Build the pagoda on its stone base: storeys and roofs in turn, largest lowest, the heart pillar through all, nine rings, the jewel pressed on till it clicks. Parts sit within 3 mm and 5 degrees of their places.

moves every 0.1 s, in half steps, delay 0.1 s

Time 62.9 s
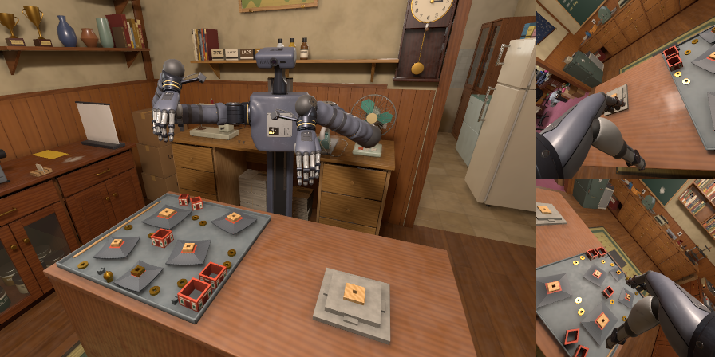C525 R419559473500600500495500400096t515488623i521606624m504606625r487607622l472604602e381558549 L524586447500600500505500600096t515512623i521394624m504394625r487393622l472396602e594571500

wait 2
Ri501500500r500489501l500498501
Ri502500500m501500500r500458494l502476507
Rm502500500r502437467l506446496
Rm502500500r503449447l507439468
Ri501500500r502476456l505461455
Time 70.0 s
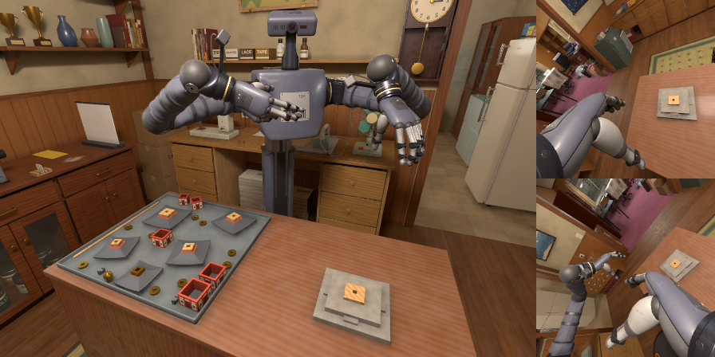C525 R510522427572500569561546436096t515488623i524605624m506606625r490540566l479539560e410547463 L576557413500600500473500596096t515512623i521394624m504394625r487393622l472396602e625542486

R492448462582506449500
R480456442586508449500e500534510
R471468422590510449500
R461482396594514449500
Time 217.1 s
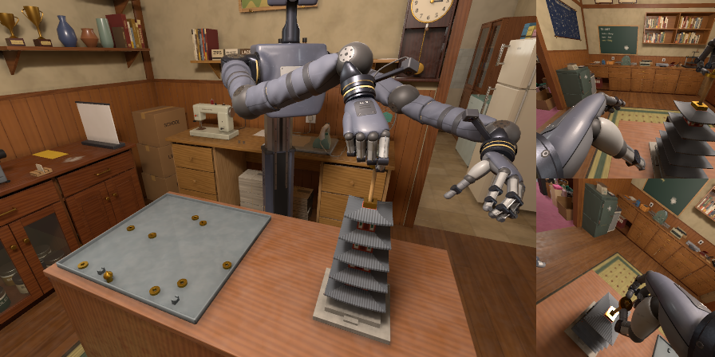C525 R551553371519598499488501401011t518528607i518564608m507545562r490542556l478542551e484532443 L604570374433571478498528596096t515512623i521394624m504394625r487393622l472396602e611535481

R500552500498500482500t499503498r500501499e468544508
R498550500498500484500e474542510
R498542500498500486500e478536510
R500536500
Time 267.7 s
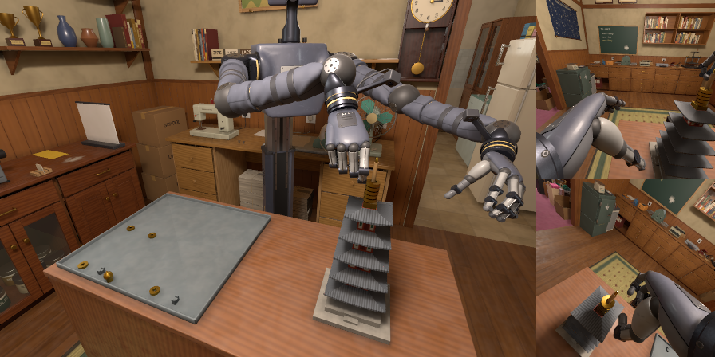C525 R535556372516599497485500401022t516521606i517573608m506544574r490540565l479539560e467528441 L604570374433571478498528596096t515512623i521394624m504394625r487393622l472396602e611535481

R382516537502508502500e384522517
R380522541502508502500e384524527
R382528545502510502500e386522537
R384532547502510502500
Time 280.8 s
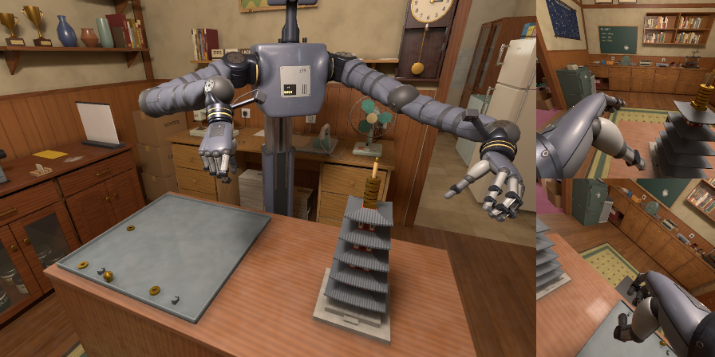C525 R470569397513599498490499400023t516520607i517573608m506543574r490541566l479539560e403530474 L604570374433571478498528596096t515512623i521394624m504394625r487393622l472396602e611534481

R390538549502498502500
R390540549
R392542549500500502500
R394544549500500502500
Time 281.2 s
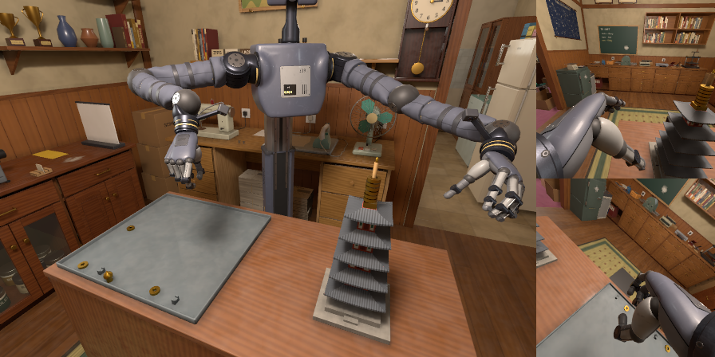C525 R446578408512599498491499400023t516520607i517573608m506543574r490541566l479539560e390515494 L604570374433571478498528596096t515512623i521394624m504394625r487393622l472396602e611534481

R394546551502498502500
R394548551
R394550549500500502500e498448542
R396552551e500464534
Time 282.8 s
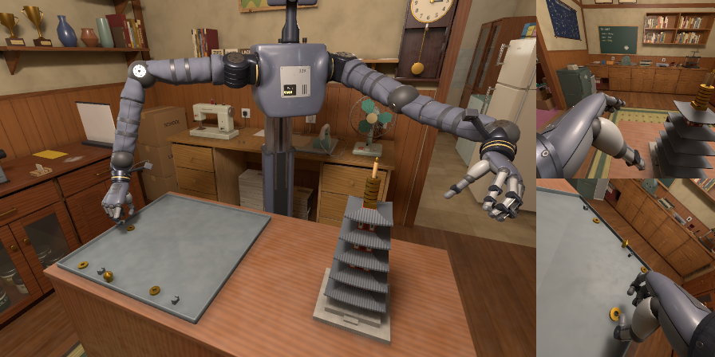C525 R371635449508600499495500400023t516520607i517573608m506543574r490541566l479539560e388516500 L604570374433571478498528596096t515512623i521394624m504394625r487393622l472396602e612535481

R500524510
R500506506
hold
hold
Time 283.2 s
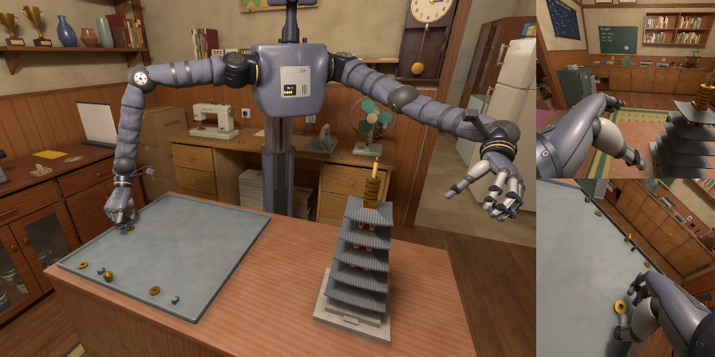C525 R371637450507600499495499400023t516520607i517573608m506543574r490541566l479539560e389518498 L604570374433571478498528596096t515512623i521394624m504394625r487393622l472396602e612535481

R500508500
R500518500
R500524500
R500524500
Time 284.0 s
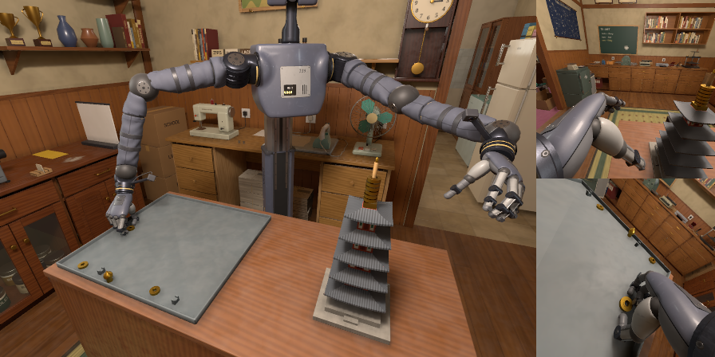C525 R371643450507600499495499400023t516521606i517573607m506543574r490541566l479539560e391524492 L604570374433571478498528596096t515512623i521394624m504394625r487393622l472396602e611535481

hold
hold
R500502500t501505500i501495500
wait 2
Ri500495500
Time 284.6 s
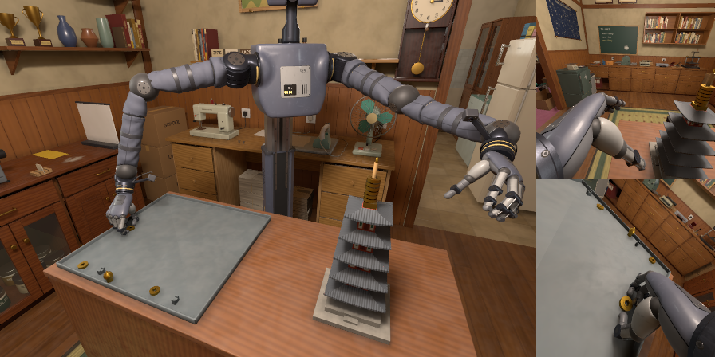C525 R371644451507600499495500400017t517524606i517569607m506543574r490541566l479539560e391524492 L604570374433571478498528596096t515512623i521394624m504394625r487393622l472396602e611535481

Rt500502500
Ri500495500
Rt500503500i500495500
Rt501504500
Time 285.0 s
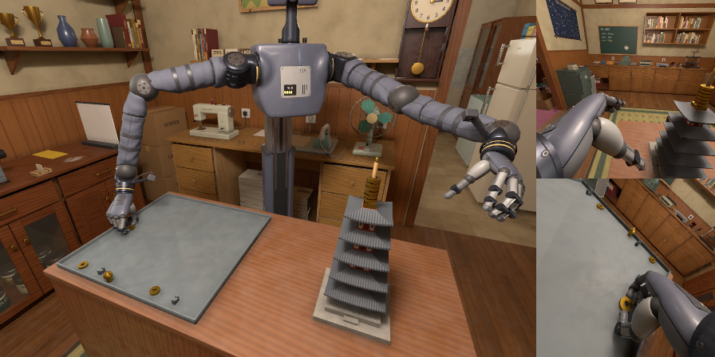C525 R371643450507600499495500400012t517526606i518563608m506543574r490541566l479539560e391524492 L604570374433571478498528596096t515512623i521394624m504394625r487393622l472396602e611535481

Rt500501500i500499500
Rt500503499i500498499m500500498r500500499l500501498
Rt500503498i501496498m500500497r500500497l501500497
Rm500500497
R500490500t500504499i501495498m500500497r500500497l501500497
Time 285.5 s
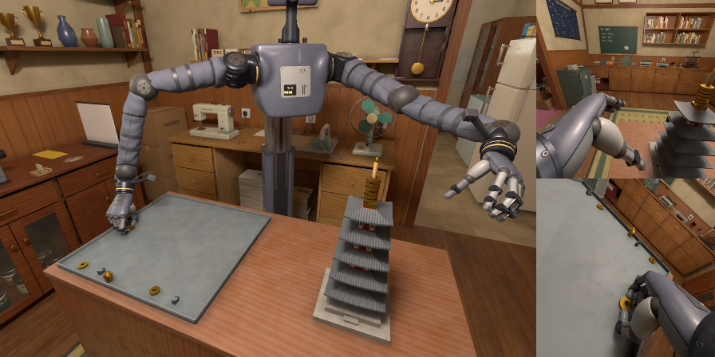C525 R371644450507600499495500400010t517528606i518564607m507543571r490540563l479539557e391524492 L604570374433571478498528596096t515512623i521394624m504394625r487393622l472396602e611535481

R500470498m500500497r500500497
R502448492
R508430486m500500497r500500497l500500498
R522416476e484440562 Le500500500
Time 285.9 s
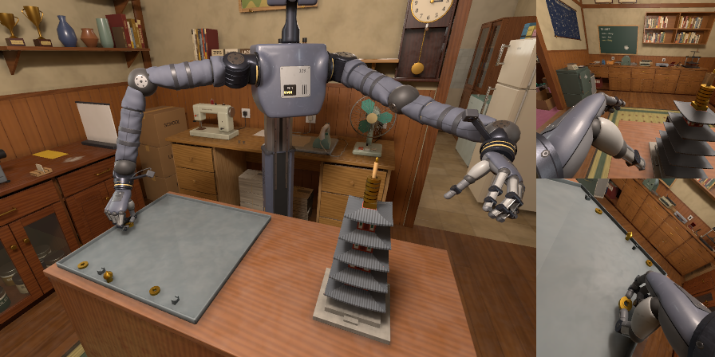C525 R372633449507600499495500400010t517528607i518564608m507544568r491540560l479539555e387515501 L604570374433571478498528596096t515512623i521394624m504394625r487393622l472396602e612535481

R538406466500502500500m500500497r500500497l500500498e492434556
R554404458e496440548
R568406452m500500497r499501498l500501498
R576412451
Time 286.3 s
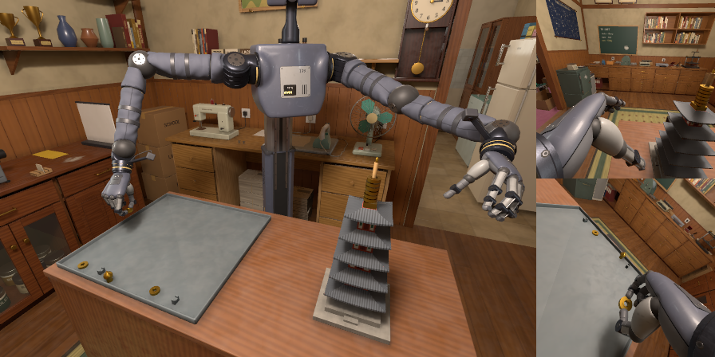C525 R381615441506600499494500400010t517529607i518564608m507544565r491540558l479539553e386501512 L604570374433571478498528596096t515512623i521394624m504394625r487393622l472396602e611535481

R584422451
R590426449500502498500m500501499r500501499l500501499
R592430449
R596434451
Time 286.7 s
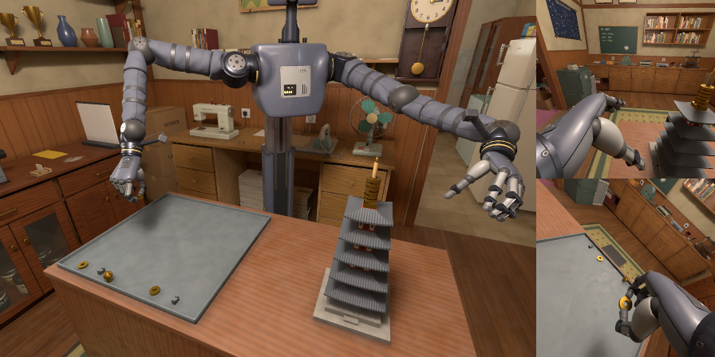C525 R403596429507600500493500400010t517529607i518564608m507544563r490542556l478541551e388493511 L604570374433571478498528596096t515512623i521394624m504394625r487393622l472396602e611535481

R598438451r500502499l500501500
R600442449
R600444449500502500500
R600446449
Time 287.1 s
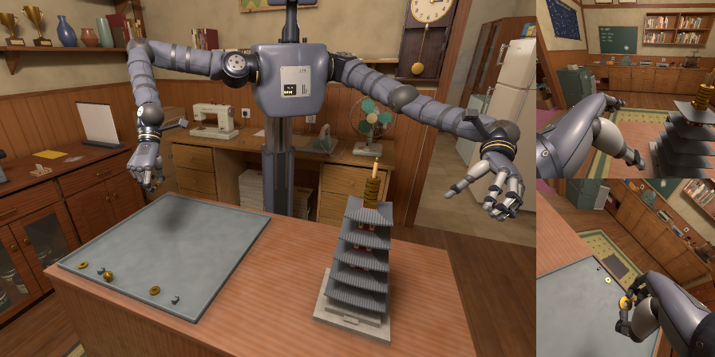C525 R425582418507600499492500400010t517529607i518564608m507545563r490543556l478542551e387499506 L604570374433571478498528596096t515512623i521394624m504394625r487393622l472396602e611535481

R602448451
R604452451
R604454451498502500500
R606454451e545584406
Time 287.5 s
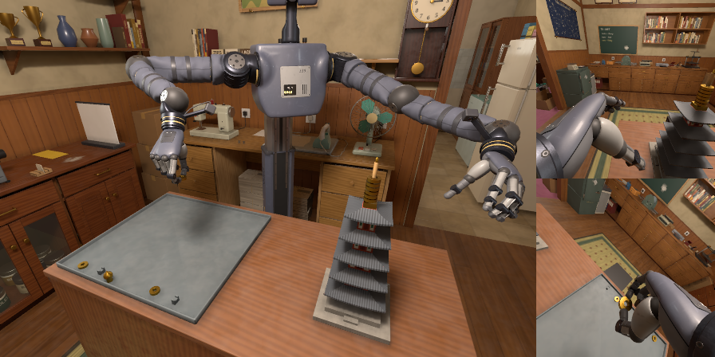C525 R449571407507600499491500400010t517529607i518564608m507545563r490543556l478542551e391518491 L604570374433571478498528596096t515512623i521394624m504394625r487393622l472396602e611535481

R606456453e563574398
R608456453e577564397
R608460453e589550399
R610462453500502500500e599532403
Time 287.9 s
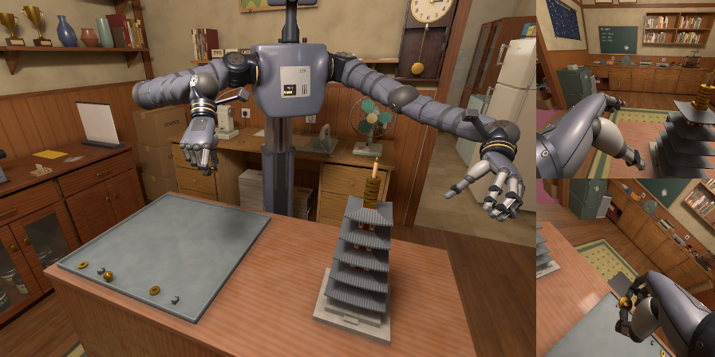C525 R470563398507600499491499400010t517529607i518564608m507545563r490543556l478542551e407532468 L604570374433571478498528596096t515512623i521394624m504394625r487393622l472396602e612535481

R610464455e603514411
R612464455e603496421
R612464455e604484429
R612464457500502500500e608480439
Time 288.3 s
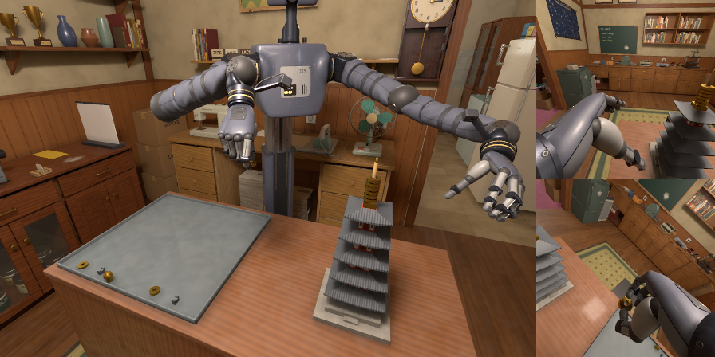C525 R495555387507600499490500401010t517529607i518564608m507545563r490543556l478542551e431532450 L604570374433571478498528596096t515512623i521394624m504394625r487393622l472396602e611535481

R612466457
R614468459
R614470459
R612474463
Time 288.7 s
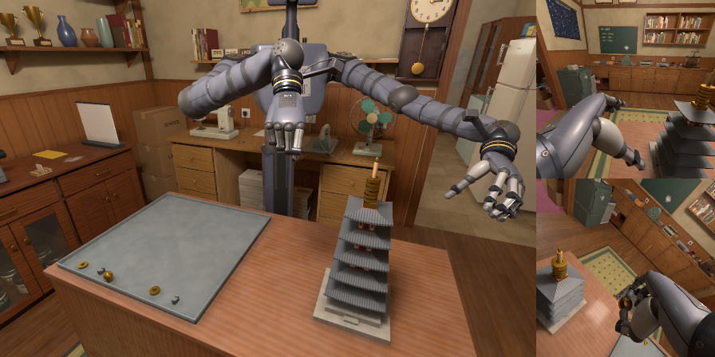C525 R523546377506600500489501401010t517529607i518564608m507545563r490543556l478542551e457526441 L604570374433571478498528596096t515512623i521394624m504394625r487393622l472396602e611535481

R610476465498502500500
R600482473
R584488481
R562498490
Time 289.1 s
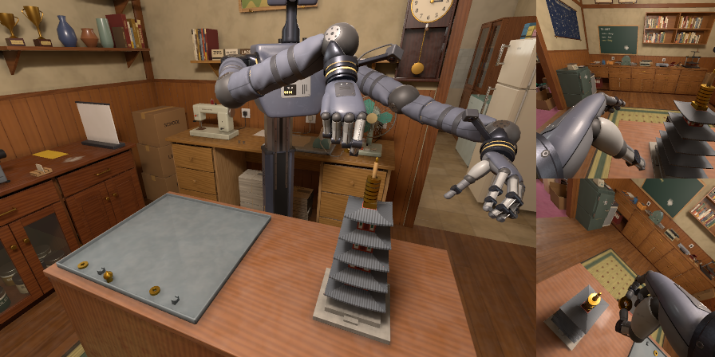C525 R543542372506600500488501401010t517529607i518564608m507545563r490543556l478542551e482518441 L604570374433571478498528596096t515512623i521394624m504394625r487393622l472396602e611535481

R540506500
R520510504498500498500
hold
hold
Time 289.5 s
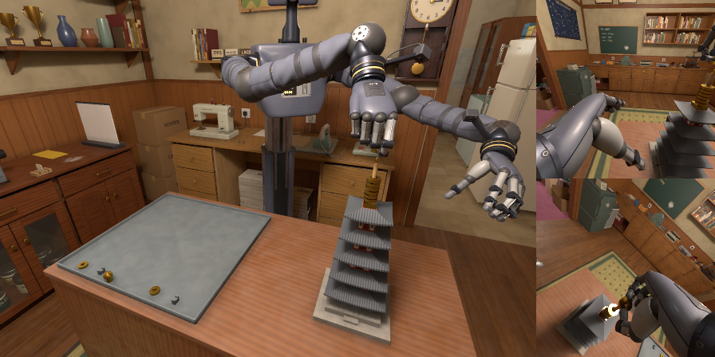C525 R552544371506600499488500401010t517529607i518564608m507545563r490543556l478542551e488518442 L604570374433571478498528596096t515512623i521394624m504394625r487393622l472396602e611535481

hold
hold
R498504500
R498512500502500498500
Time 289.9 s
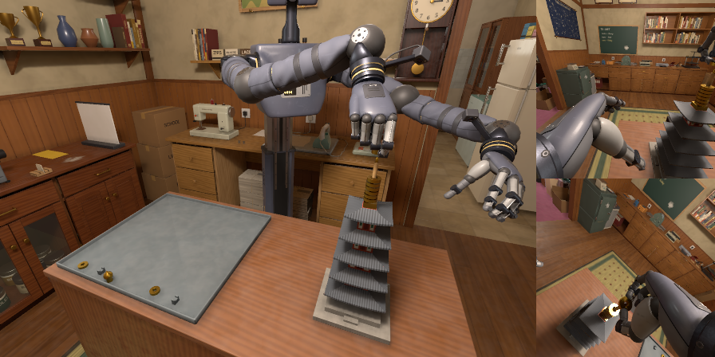C525 R551544371507600499488500401010t517529607i518564608m507545563r490543556l478542551e487518442 L604570374433571478498528596096t515512623i521394624m504394625r487393622l472396602e611535481

R498520498502500492500e484510498
R498526498500500488500
R498528500500500486500
R498528500500500488500
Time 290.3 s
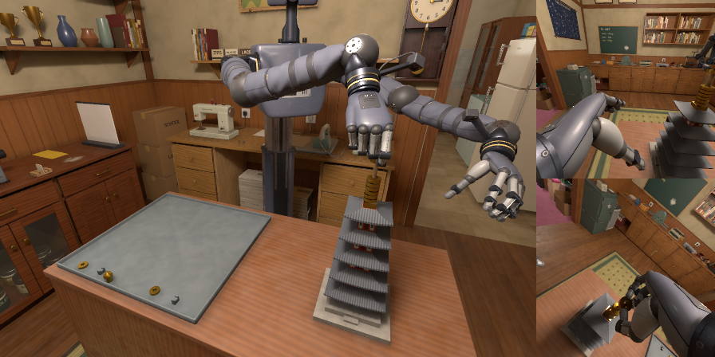C525 R551549371514599500488502401010t517529607i518564608m507545563r490543556l478542551e483522441 L604570374433571478498528596096t515512623i521394624m504394625r487393622l472396602e612535481

R500528500
R502524500
R502520502
R500514502
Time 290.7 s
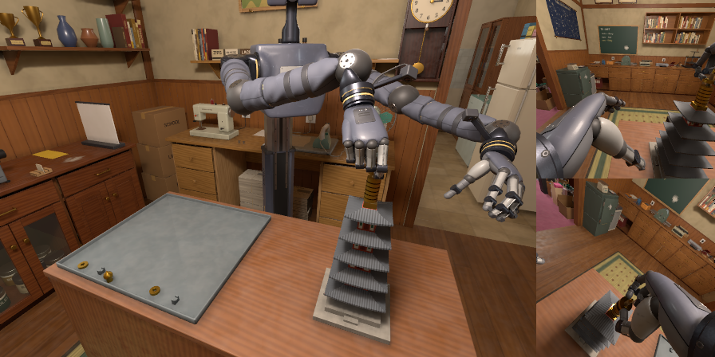C525 R552555371517599500488502401010t517529607i518564608m507545563r490543556l478542551e482526442 L604570374433571478498528596096t515512623i521394624m504394625r487393622l472396602e612535481

R498506500
hold
R500500500
hold
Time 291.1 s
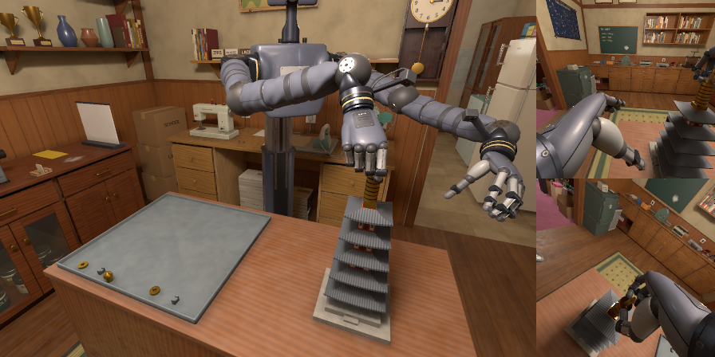C525 R551556371517599500488502401010t517529607i518564608m507545563r490543556l478542551e481527442 L604570374433571478498528596096t515512623i521394624m504394625r487393622l472396602e612535481

Ri500496500
Rt500501499i500499500
Rt500499500i500501500
Rt500497500i500502499
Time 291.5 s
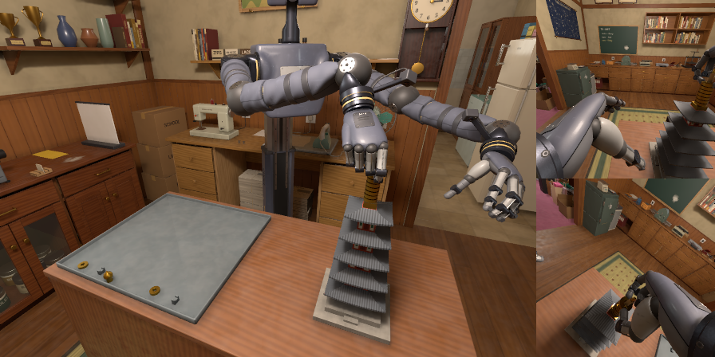C525 R551556371517599500488502401011t517528607i517565608m507545563r490543556l478542551e482527442 L604570374433571478498528596096t515512623i521394624m504394625r487393622l472396602e612535481

Rt500496500i500503499
Rt500495500i500504499
Rt498489501i499511500m500499505r500498504l501498502
Rt498488504i498513504m500500506l500499503
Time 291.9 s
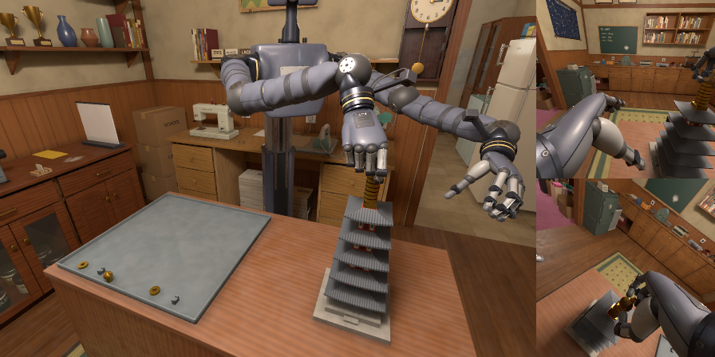C525 R551556371517599500488502401021t517522607i517571607m507544564r490543556l478542551e482527442 L604570374433571478498528596096t515512623i521394624m504394625r487393622l472396602e612535481

Rm500500506r500498507l501498505
Rm500500506r500500504l500499503
R498498500m500499505r500500502l501498503
R488488502r500500502l501499503
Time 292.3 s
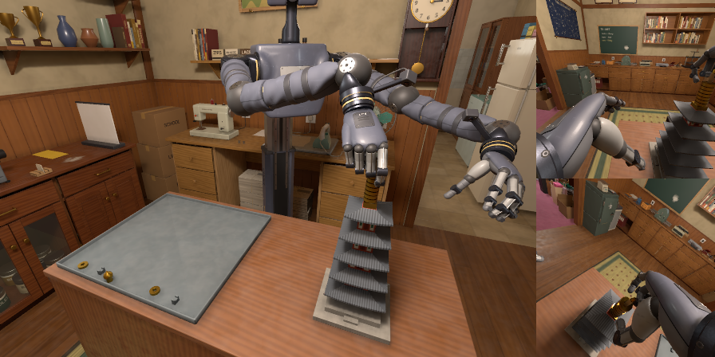C525 R551555371517599500488502401034t515513611i516581611m507543573r490541562l479539557e481527442 L604570374433571478498528596096t515512623i521394624m504394625r487393622l472396602e612535481

R474480504
R452490508m500500501r500500502l500500502
R428506510502498502500r500500502
R406518511504496502500
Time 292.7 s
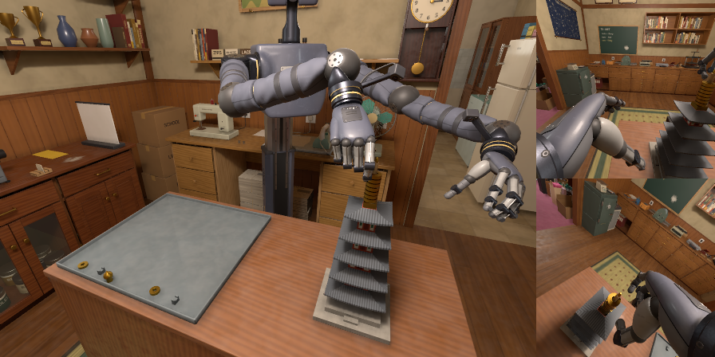C525 R539554373516599500489502401034t515513611i516581611m507543574r490541565l479539559e471529441 L604570374433571478498528596096t515512623i521394624m504394625r487393622l472396602e612535481

R394524513506494502500r500499501e398522509
R386532515508494502500e394520517
R384534515508492502500e398522525
R386536515506492502500e402520531
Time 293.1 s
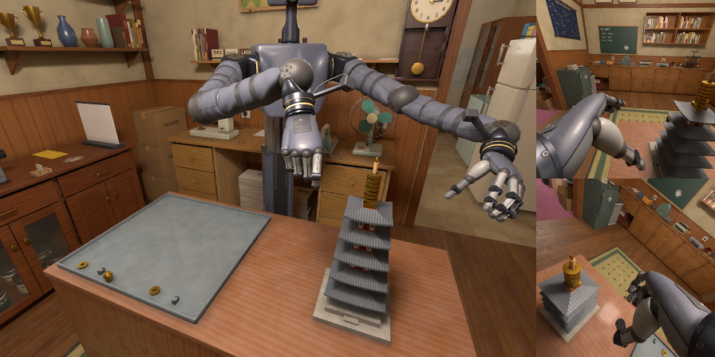C525 R516561375515599505494506400034t515513611i515581611m507543574r490540566l479539559e448534444 L604570374433571478498528596096t515512623i521394624m504394625r487393622l472396602e611535481

R388540515506494502500e406516537
R388544513506494502500
R388546513506494502500
R390548515506494502500
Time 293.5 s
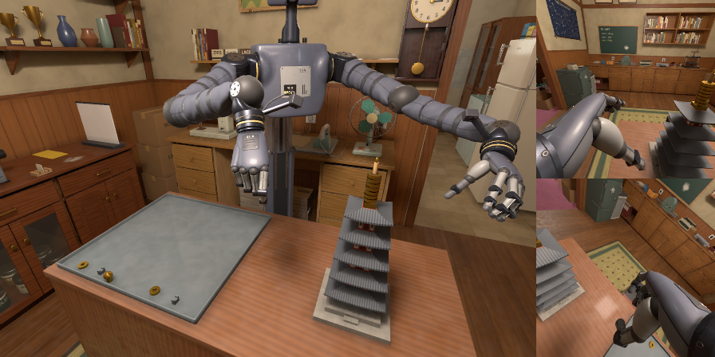C525 R488572379512599511499511401034t515513611i515581611m507543574r490540566l479539559e428537453 L604570374433571478498528596096t515512623i521394624m504394625r487393622l472396602e611535481

R390548515506494502500
R392552513506494502500
R394554513506494504500
R394558513506492504500
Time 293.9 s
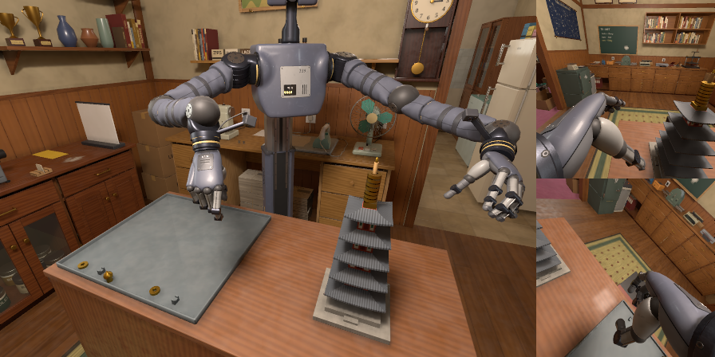C525 R467582382510598515503515401034t515513611i515581611m507543574r490540566l479539559e414538464 L604570374433571478498528596096t515512623i521394624m504394625r487393622l472396602e611535481

R396562513506492502500
R398566513506494502500e466492534
R400568511506494502500
R406574511506494502500
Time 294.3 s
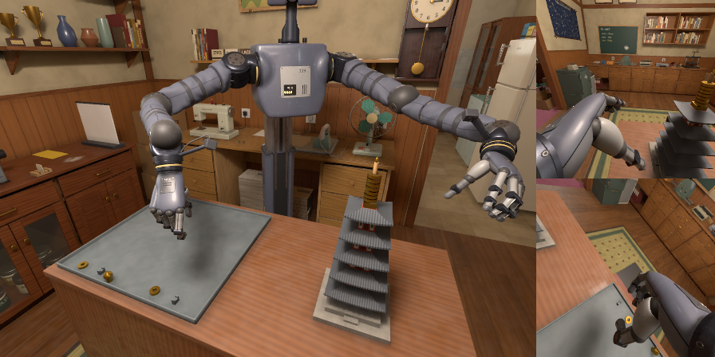C525 R443597384508598520508520402034t515513611i515581611m507543574r490540566l479539559e406537472 L604570374433571478498528596096t515512623i521394624m504394625r487393622l472396602e611535481

R412580511506494502500
R420584509506494504500
R432586510504494504500
R452582508504496502500
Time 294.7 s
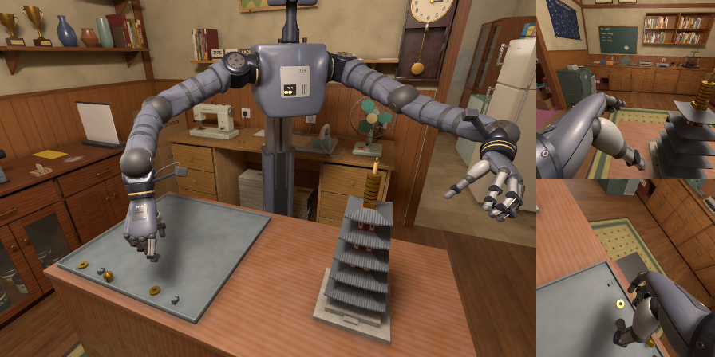C525 R425615387505597525512524404034t515513611i515581611m507543574r490540566l479539559e407542474 L604570374433571478498528596096t515512623i521394624m504394625r487393622l472396602e611535481

R470574504502496502500
R484558502
R494542502500500502500
R498522500
